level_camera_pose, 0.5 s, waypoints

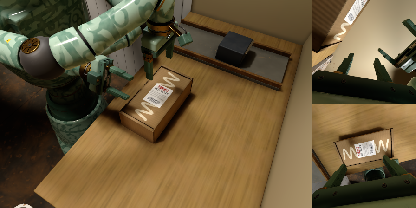R 11 449 475, 1 100 -1, -54 -1 -84, 99. L -88 490 422, 87 3 -49, 24 -90 36, 56. Base. Camera 669, 0 81 59, 100 0 0
R503612369501600499446499416099 L478623355587503451524410536056 B500500500

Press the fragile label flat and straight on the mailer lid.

R503600369500600499446499416099 L479611356587503451523410536056
